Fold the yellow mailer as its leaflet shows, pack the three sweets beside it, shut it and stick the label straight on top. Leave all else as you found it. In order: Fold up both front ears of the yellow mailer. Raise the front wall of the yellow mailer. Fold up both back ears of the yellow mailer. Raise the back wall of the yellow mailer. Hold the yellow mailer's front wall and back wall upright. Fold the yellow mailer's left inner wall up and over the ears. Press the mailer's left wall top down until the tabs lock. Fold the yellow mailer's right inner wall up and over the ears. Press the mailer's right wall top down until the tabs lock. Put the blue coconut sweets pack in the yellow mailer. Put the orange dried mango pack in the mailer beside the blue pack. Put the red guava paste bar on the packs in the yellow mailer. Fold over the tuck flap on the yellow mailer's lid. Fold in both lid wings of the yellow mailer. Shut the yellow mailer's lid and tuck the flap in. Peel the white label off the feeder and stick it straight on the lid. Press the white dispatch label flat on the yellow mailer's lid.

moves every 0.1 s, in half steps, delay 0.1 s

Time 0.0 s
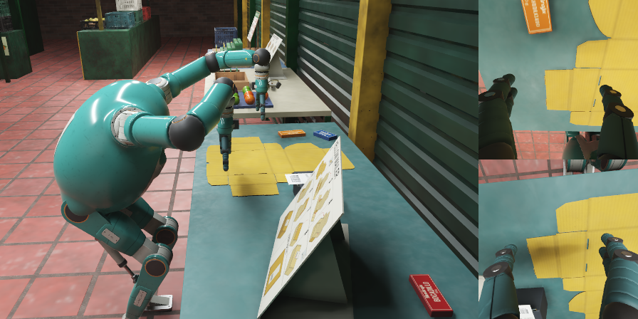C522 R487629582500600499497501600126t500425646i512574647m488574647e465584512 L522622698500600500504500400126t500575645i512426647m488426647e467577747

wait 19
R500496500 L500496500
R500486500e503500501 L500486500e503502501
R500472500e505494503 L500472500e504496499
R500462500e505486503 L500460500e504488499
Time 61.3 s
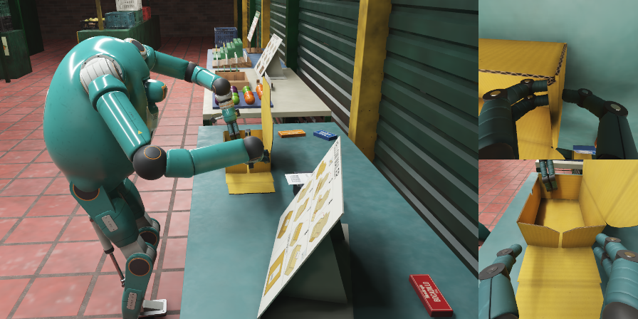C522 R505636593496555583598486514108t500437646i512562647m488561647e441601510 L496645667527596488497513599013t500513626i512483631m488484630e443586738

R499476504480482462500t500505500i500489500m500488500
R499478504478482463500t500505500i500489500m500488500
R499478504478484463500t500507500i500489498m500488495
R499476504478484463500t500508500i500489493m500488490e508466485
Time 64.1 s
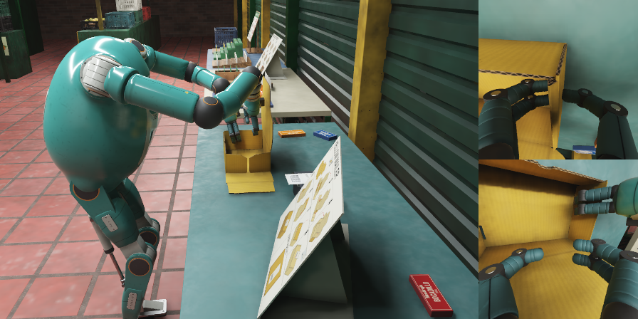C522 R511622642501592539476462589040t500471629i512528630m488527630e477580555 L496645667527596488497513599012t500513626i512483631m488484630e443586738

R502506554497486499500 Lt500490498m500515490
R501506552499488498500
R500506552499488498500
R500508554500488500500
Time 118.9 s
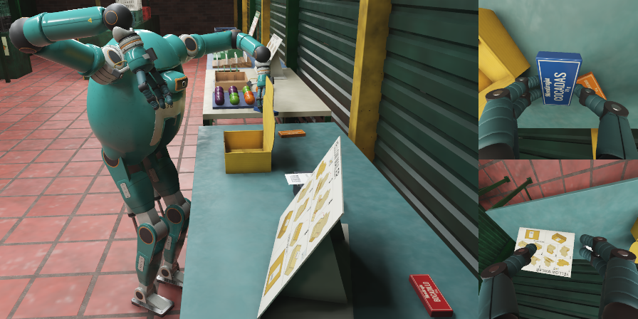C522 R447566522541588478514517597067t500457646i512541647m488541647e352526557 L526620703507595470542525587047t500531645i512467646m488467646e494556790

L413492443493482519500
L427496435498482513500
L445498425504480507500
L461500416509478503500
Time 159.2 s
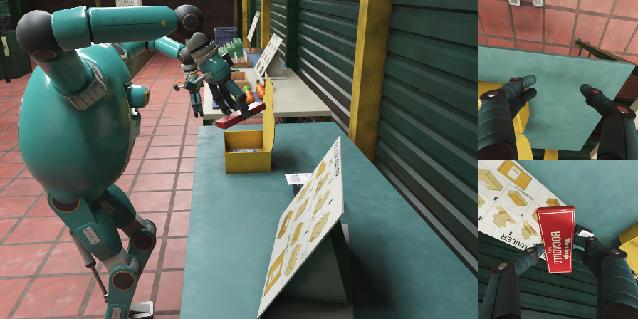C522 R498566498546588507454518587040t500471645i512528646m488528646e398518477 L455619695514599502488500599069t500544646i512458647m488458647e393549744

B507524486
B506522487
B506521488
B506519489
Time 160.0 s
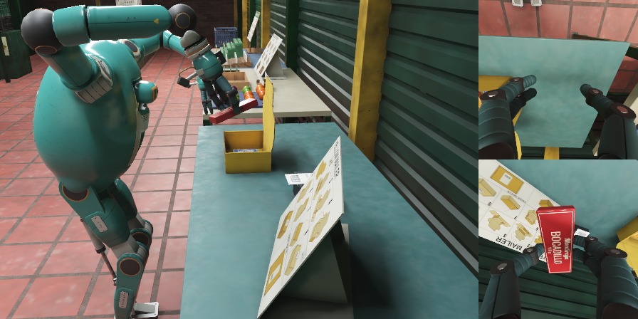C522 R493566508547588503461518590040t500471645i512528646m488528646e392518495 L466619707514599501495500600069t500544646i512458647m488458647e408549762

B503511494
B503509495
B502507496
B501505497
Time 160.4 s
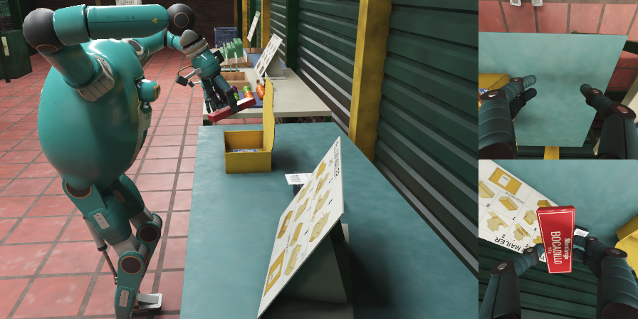C522 R492566511547588502462518591040t500471645i512528646m488528646e391518499 L468619710514599500497500600069t500544646i512458647m488458647e412549765

B501503498
hold
hold
hold
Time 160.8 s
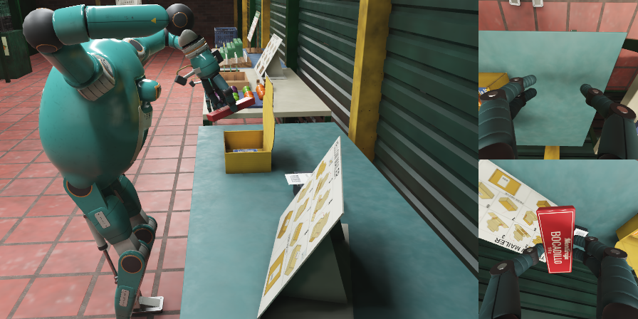C522 R492566511547588502463518591040t500471645i512528646m488528646e391518500 L469619711514599500498500600069t500544646i512458647m488458647e412549766

hold
hold
hold
hold
R504520547501504504500
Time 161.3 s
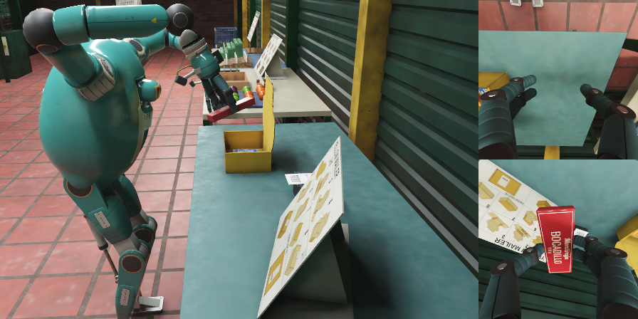C522 R492566511547588502463518591040t500471645i512528646m488528646e391518500 L469619711514599500498500600069t500544646i512458647m488458647e412549766

R508540592502506508500
R509550604502508508500
R510542593504508507500e595626468
R511542595504508507500e605618488
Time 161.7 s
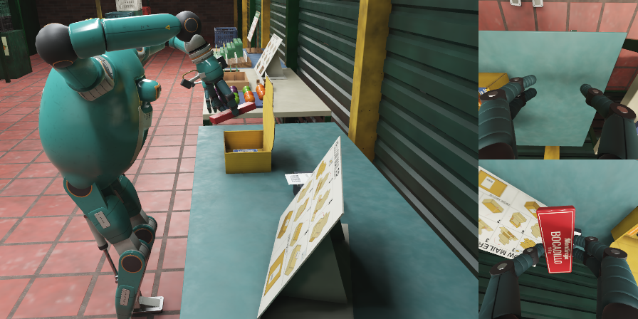C522 R493573526543590501465515593040t500471645i512528646m488528646e400530495 L469619711514599500498500600069t500544646i512458647m488458647e412549766

R512542605502508506500
R511548610502508508500
R512544612502508508500
R510548612503508510500
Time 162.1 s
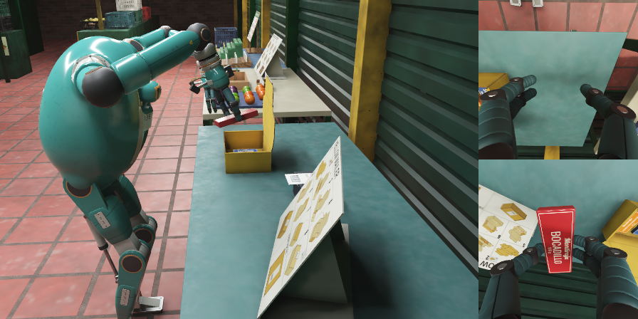C522 R496584550538592501472511595040t500471645i512528646m488528646e429555499 L469619711514599500498500600069t500544646i512458647m488458647e412549766

R510548608503510510500
R510548608502510508500
R510546606504508507500e574524569
R510546606504508507500e566512570
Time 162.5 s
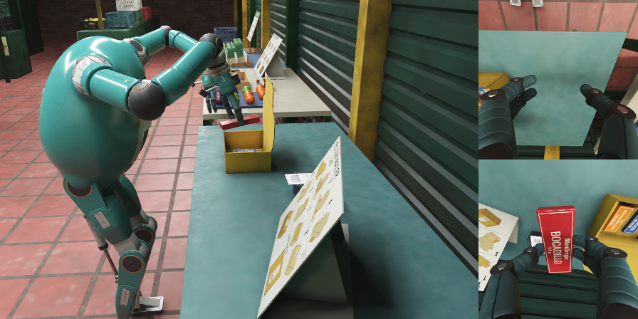C522 R498594574532595499478508597040t500471645i512528646m488528646e448564514 L469619711514599500498500600069t500544646i512458647m488458647e412549766

R509544604504508507500e562516577
R509548604503508510500
R511544601502508508500
R511544601504508507500
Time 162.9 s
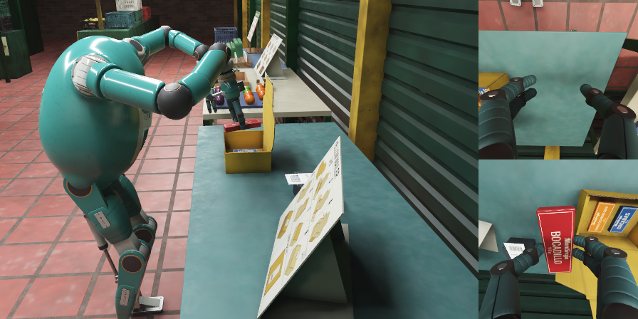C522 R500604596526596500484505599040t500471645i512528646m488528646e461569532 L469619711514599500498500600069t500544646i512458647m488458647e412549766

R509544602504508507500
R509546602504508507500
R511544603504508505500
R511544603502508506500
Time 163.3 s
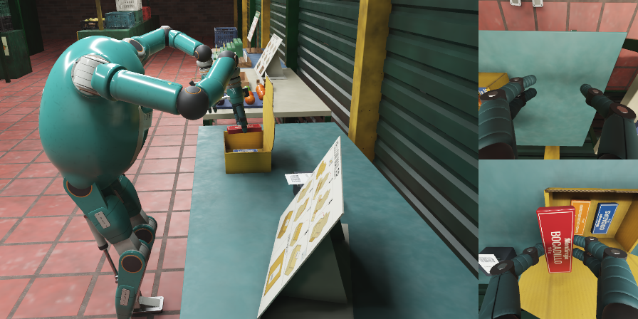C522 R502613616522598500489502599040t500471645i512528646m488528646e467573547 L469619711514599500498500600069t500544646i512458647m488458647e412549766

R509544602502508508500
R507532575
R502514533503502501500
hold
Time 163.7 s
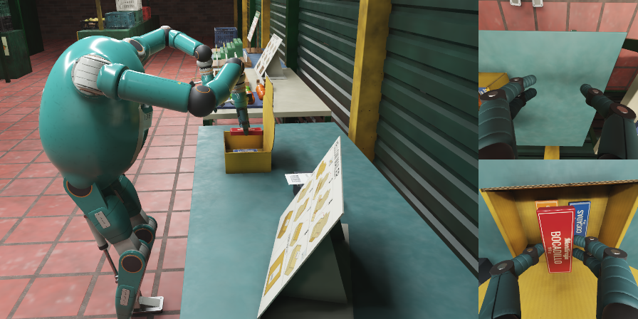C522 R504622637517599500494501600040t500471645i512528646m488528646e469577567 L469619711514599500498500600069t500544646i512458647m488458647e412549766

hold
R502504499
R506532505
R509562508
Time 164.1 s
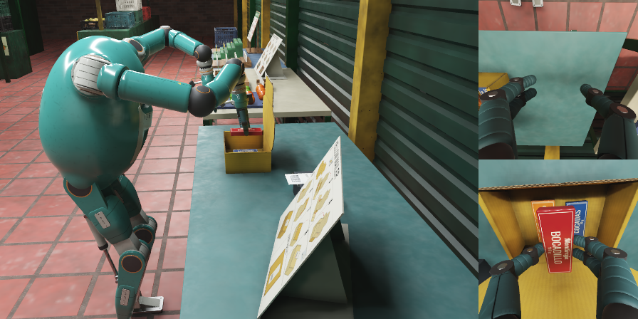C522 R504623637517599501495500600040t500471645i512528646m488528646e469578567 L469619711514599500498500600069t500544646i512458647m488458647e412549766

R506578505
R503574501
R500560500
R500540500
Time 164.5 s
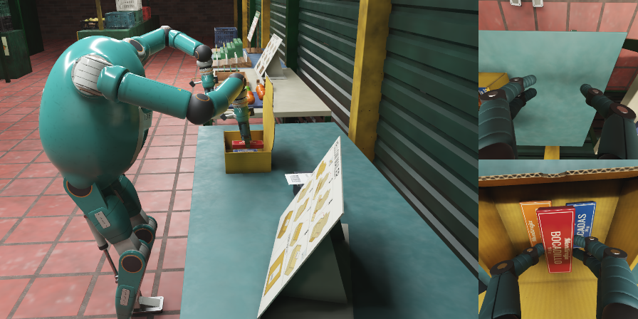C522 R505639638517599501494500600040t500471645i512528646m488528646e467586568 L469619711514599500498500600069t500544646i512458647m488458647e412549766

R500528500
R500522500t500510497i500493499m500492498
R500512500t500503500i500498500m500497500
R500504500t500499500i500501500m500501500
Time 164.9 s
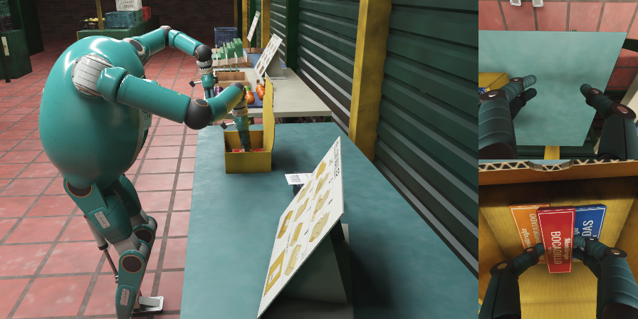C522 R505645638517599501494500600040t500471645i512529646m488529646e466588569 L469619711514599500498500600069t500544646i512458647m488458647e412549766

Rt500498500i500502500m500502500
Rt500497500i500504500m500504500
Rt500497500i500505501m500505500
Rt500494500i500509501m500506500
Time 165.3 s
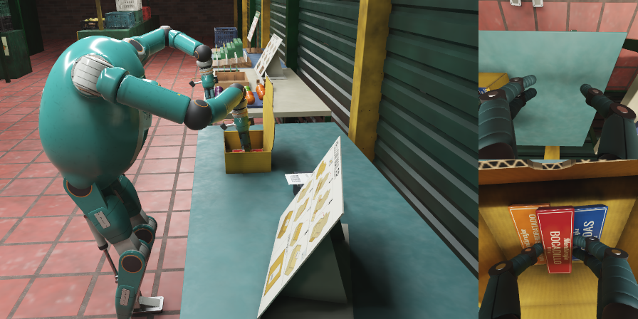C522 R505645638517599501494500600045t500468646i512529646m488531646e466588568 L469619711514599500498500600069t500544646i512458647m488458647e412549766

Ri500511501
R498502501i500511501
Ri500510501
Ri500508501
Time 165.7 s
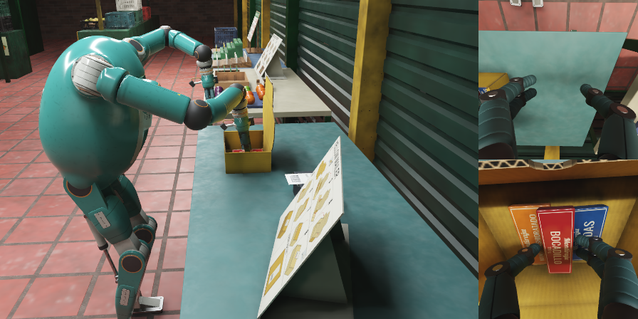C522 R505645638517599501494500600056t500463646i512535646m488536646e466588568 L469619711514599500498500600069t500544646i512458647m488458647e412549766

Ri500507501
hold
Ri500505501
hold
Ri500504501
Ri500503501
R500496500 L504498499498496501500t500496500i500504500m500504500
R500460500i500502501 L521488487486476509500t500489500i500505500m500511500
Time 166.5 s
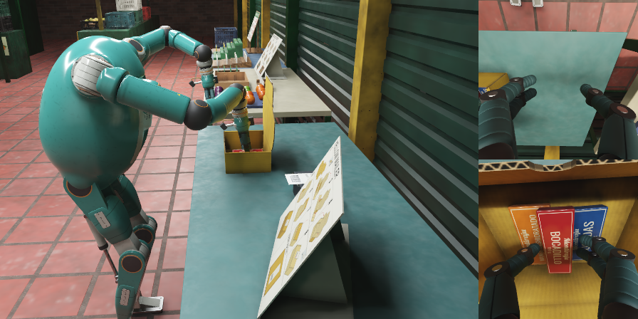C522 R505645638517599502494499600058t500462646i512540647m488536646e466588568 L469619711514599500498500600069t500544646i512458647m488458647e412549766

R499422498t500504500i500497500m500496500 L538478474472456519500t500494500i500505500m500506500
R497412484t500512500i500489499m500488500 L546472467465446523500t500495500i500505500m500505500
R491426465i500488499 L548472466465444523500t500497500i500505500m500503500
R483450438499500503500t500505500i500488500m500495500e502474439 L548472466465444523500t500499500i500501500m500501500
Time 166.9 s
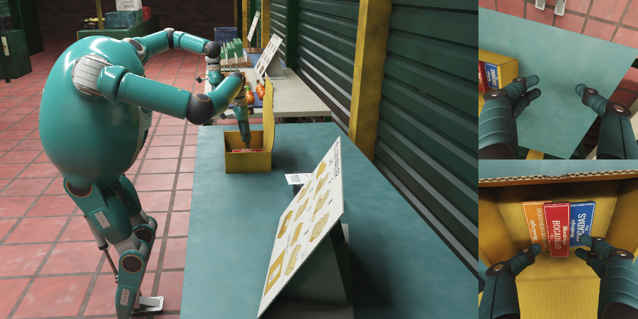C522 R505630635517598501494500600046t500469646i512535647m488530647e468581564 L477615705503598483465517592054t500535646i512464647m488465647e420553764

R475472413t500502500i500499500m500499500 L546474467465444521500t500495499i500503499m500504499
R470488396499500504500t500507498i500497499m500496499 L546474467465444521500t500499500i500502500m500502500
R471496394t500502500i500499500m500499500 L544474467465444521500t500496500i500503500m500503500
R476516415499502504500t500505498i500494499m500496499 L544474467465444523500t500501500i500501500m500500501
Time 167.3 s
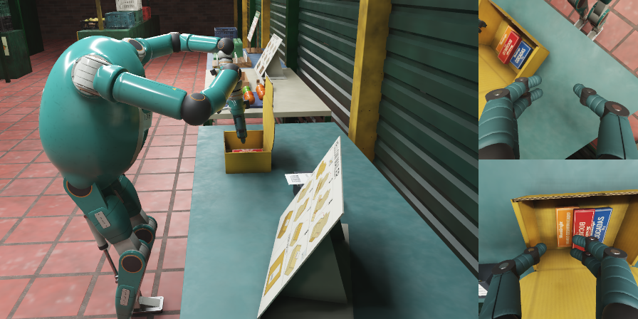C522 R499624616516599501494500600034t500476645i512529646m488525646e464580544 L487609697500591458427529562048t500532645i512467646m488468646e424557762

R484530448t500498501i500498501m500500501 L544476467467444523500
R493524477499500503500i500497500 L547476469467446521500m500499500e507508496
L549476468464450518500e505508496
L554476471464460511500
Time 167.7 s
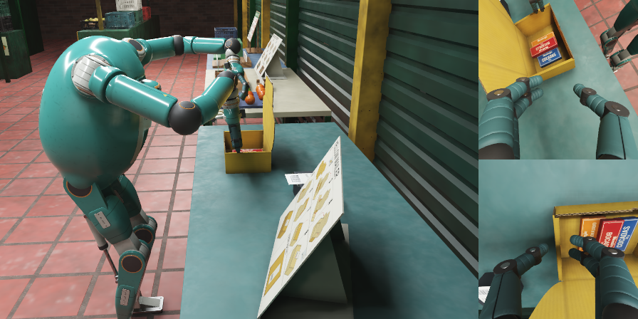C522 R496628606514599501495500600032t500475646i512525647m488524647e461581537 L497603689507578438406525521048t500533645i512468646m488468647e426560761

L561478473464472505500
L569478474463486497500
L580480475462498487500
L585482478462504480500
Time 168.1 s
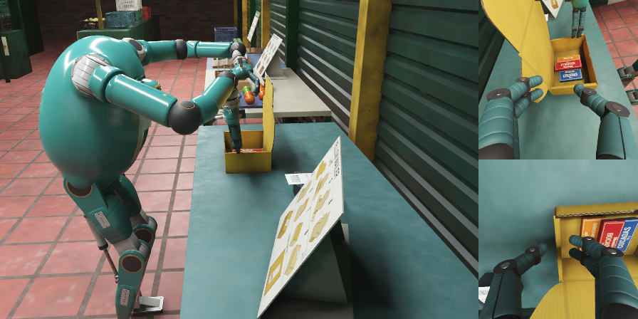C522 R496629606514599501495500600033t500475646i512525646m488525647e461581538 L511597683518558421403526497048t500533645i512468646m488468647e433569756

L580482481466508479500
L550488486479506486500
hold
R500500500 L500500500
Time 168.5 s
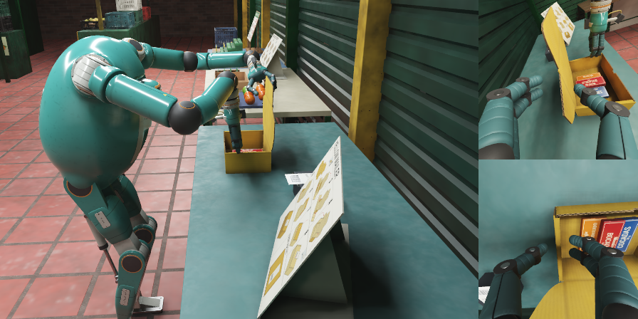C522 R496629606514599501495500600033t500475646i512525646m488525647e461581538 L524594679519540410407536496048t500533645i512468646m488468647e440577748

hold
hold
hold
R500506500 L502500485
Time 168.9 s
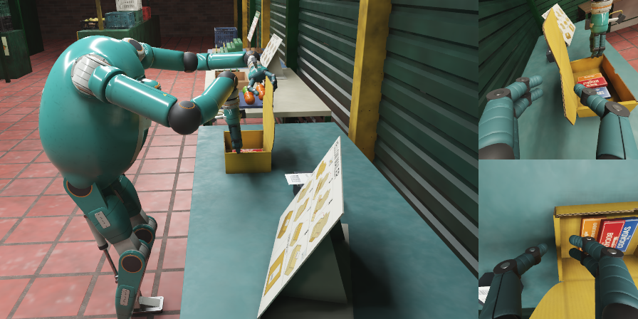C522 R496629607514599501495500600033t500475646i512525646m488525647e461581538 L524594679520540410407536495048t500533645i512468646m488468647e440577748

R500512500t500505500i500496501m500495500 L503498468
R500524500t500506500i500495501m500494500 L502500458e510498493
R502530499t500506500i500495500m500494500 L502500460
R500534500t500506500i500494500m500494500 L501498464499500496500
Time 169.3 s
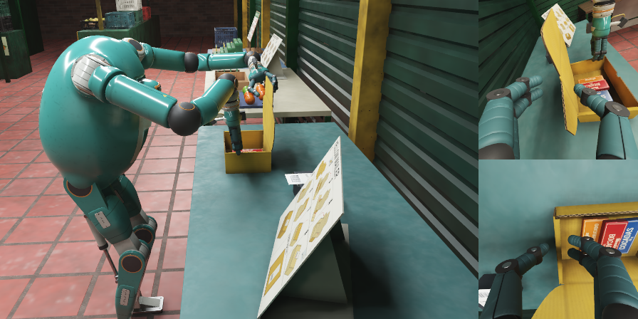C522 R496632606514599500495500600024t500479646i512521647m488520647e460584538 L525594673520540410407536496048t500533645i512468646m488468647e442577747

R501530502t500506500i500494500m500494500 L502496466500500492500
R498522501t500506500i500494500m500494500 L501498470502498479500
R500508500t500506500i500494500m500494500 L499496477501498462500
Rt500506500i500494500m500494500 L500494487502500445500
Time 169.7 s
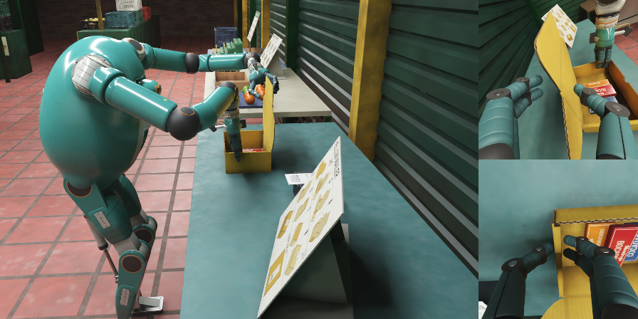C522 R496638606514599501495500600010t500486646i512515647m488514647e459586538 L525593666525538411412547495048t500533645i512468646m488468647e441579747

Rt500501499i500494499m500498499 L500494494503500430500e468540512
Rt500505498i500496498m500495498 L494496495505500421500
Rt500513494i500491496m500490496 L487498498504500417500
Rt500520490i500486493m500484493 L477502499504500417500
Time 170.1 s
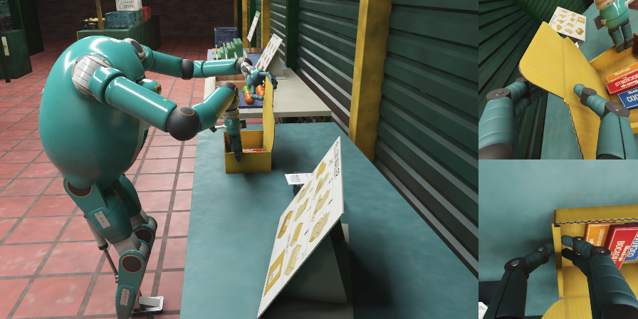C522 R497638607514599501495500600006t500488646i512511647m488511647e459586538 L525592664540523411447585498048t500533645i512468646m488468647e433591748

Rt500522488i500484492m500483492 L468508499503500415500e443600478
Rt500521489m500483492 L468518499504498417500e443606457
L473530502504498419500i500501501e449610436
L480546502503498434500t500501501e457594430
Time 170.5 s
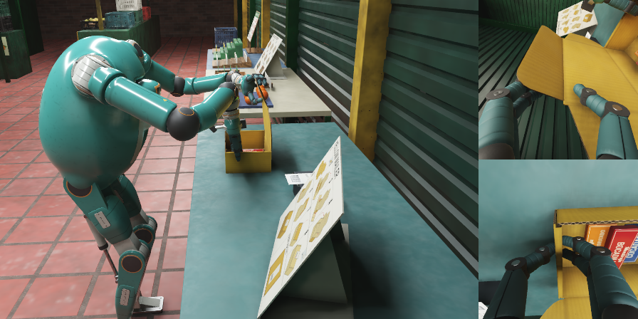C522 R497638607514599501495500600004t500490645i512511646m488511647e459586538 L519593663547501411497600500047t500532645i512467646m488468647e424607744

L488560502503498455500t500503501
L498560501503500476500i500507499
L506556500501500489500t500500501i500503499m500501500
L512546498t500493499i500508498m500507499
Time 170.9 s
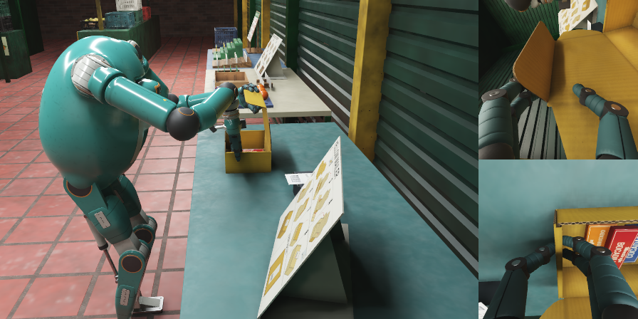C522 R496638607514599501495500600004t500490645i512511646m488511647e459586538 L516603664545486412533595501055t500532646i512457648m488464647e417623730

L512538498t500486497i500514498m500517497
L510526499t500482494i500520497m500526495
Lm500528495
Lt500515503i500504500m500511499
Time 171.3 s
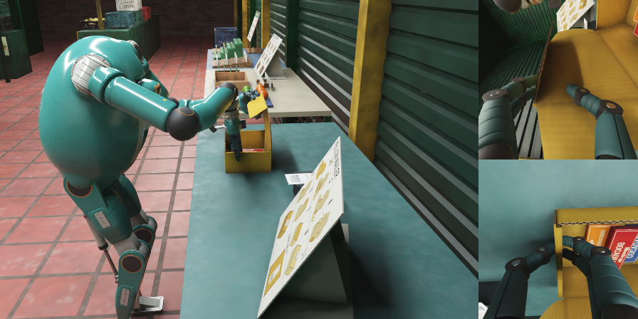C522 R496638607514599501495500600004t500490645i512511646m488511647e459586538 L518607664545484412534594501034t500515641i512467646m488461647e418624728

Lm500504499
L499504503502502506500m500504499
L485494538500502521500m500507499
Rt500516492i500486494m500486494 L472482580498502542500t500496500m500502499e468454587
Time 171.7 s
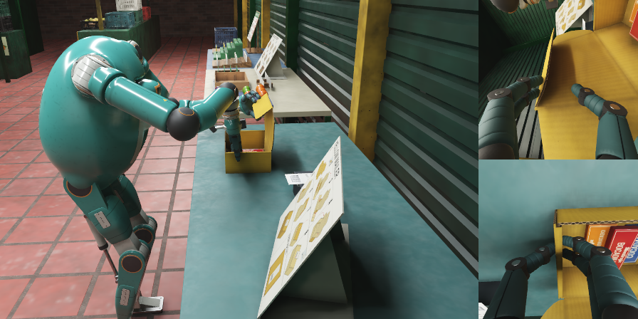C522 R496638607514599501495500600004t500490645i512511646m488511647e459586538 L518608664545486412533594502048t500531645i512469646m488463647e418624728

Rt500506497i500495498m500494498 L475482600497502564500t500495500m500500499e471426608
Rt500499500i500501500m500501500 L487484594495502577500t500495500m500497500e487408600
Rt500498500i500502500m500502500 L500492582495500585500t500495500e505398584
R500498500t500498500i500503500m500503500 L509496568496500587500t500495500e521398562
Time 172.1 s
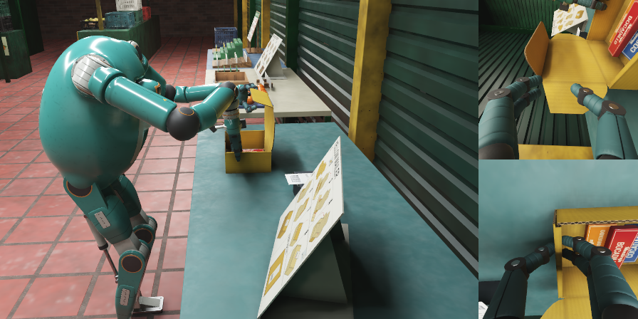C522 R496638607514599501495500600006t500488645i512512647m488511647e459586538 L513605683547504412492600499044t500528645i512468647m488465646e412610748

R500474500t500497500i500504500m500504500 L514496550495496585500t500498500i500502500m500502500e532406542
R502448499501502502500t500491500i500508500m500508500 L518496530493492580500t500492498i500508499m500508500e539420524
R506444492506516506500 L521498512495488577500t500499500i500506500m500506500
R510452486514534510500 L521496502496488575500i500505500m500512500
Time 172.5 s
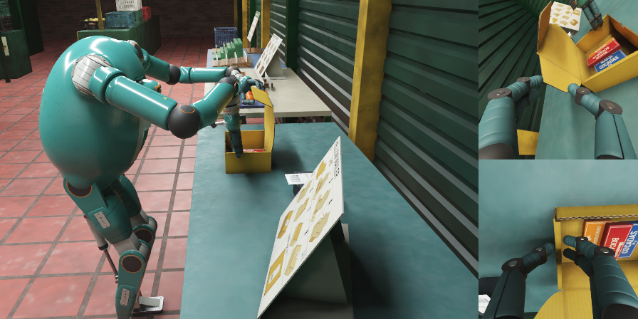C522 R497630606513599501497499600019t500482646i512518647m488518647e460582537 L516605694539530413430571493033t500521645i512472646m488469646e421587758

R518464476520554517500 L524496497497486572500t500502501i500504500m500505500
R522472470525568521500 L525496494497486572500i500504500m500505500
R523476468526574523500 L524498495495486573500t500497500i500502500
R523478468528576523500 L522498495497486570500t500490496i500506498m500507498
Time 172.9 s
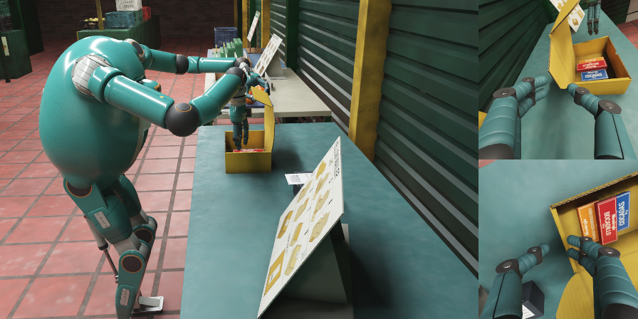C522 R500623601503599514539486591026t500478646i512521647m488521647e458582532 L521604694527545415405525483029t500522645i512477646m488476646e433578754

R522478468528576523500 L514498498499492544500t500499500i500501500m500501500
R521478466528576523500 L506498498499496517500t500504501m500501501
R522478468528576523500 Li500499501
R522478468528576523500
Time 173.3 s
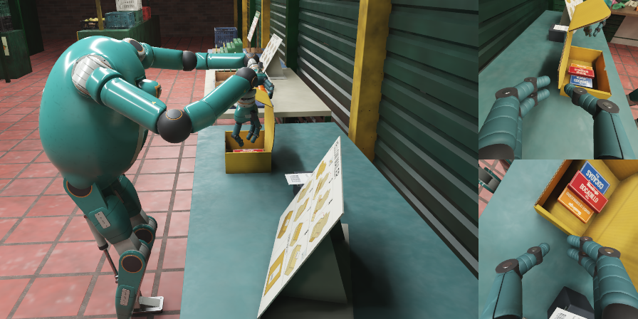C522 R505618595500594533584482551026t500478646i512521647m488521647e452585525 L523604694519550416403498477025t500520645i512479646m488478647e438576751

R520478469529574525500
R522478468528572523500
R528478470531562520500
R536478474536548516500
